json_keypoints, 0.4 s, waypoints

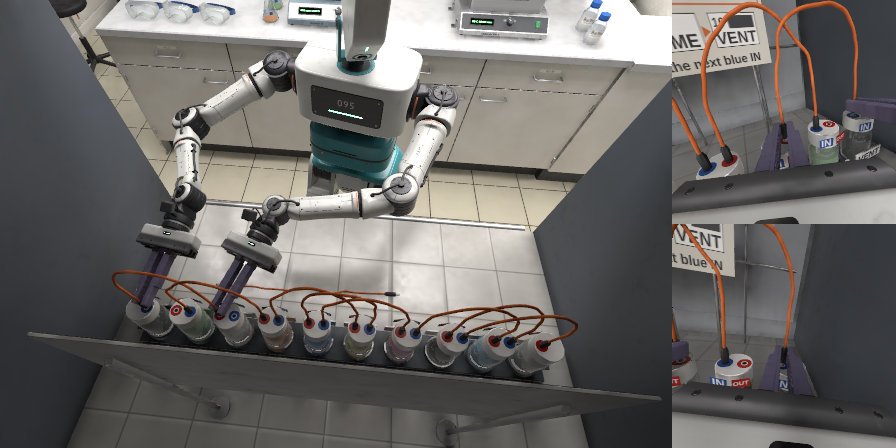R 775 -255 179, 98 10 -16, 10 -99 0, 11. L 734 -90 176, 98 -11 -16, -11 -99 0, 11. Base. Camera 903 232 907, -52 -18 -83, -33 94 1
{"right": {"points": [657.1, -266.6, 198.1, 773.3, -239.1, 178.5, 776.5, -270.3, 178.5]}, "left": {"points": [616.2, -77.6, 195.4, 732.3, -105.9, 176.3, 735.7, -74.6, 176.4]}, "base": [0.0, 0.0, 0.000]}

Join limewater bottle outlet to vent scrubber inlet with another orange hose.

{"right": {"points": [658.5, -267.0, 174.4, 774.5, -245.0, 150.6, 776.6, -265.3, 150.5]}, "left": {"points": [618.0, -78.3, 172.6, 733.8, -101.0, 148.2, 735.9, -80.7, 148.2]}, "base": [-0.1, 0.1, 0.000]}
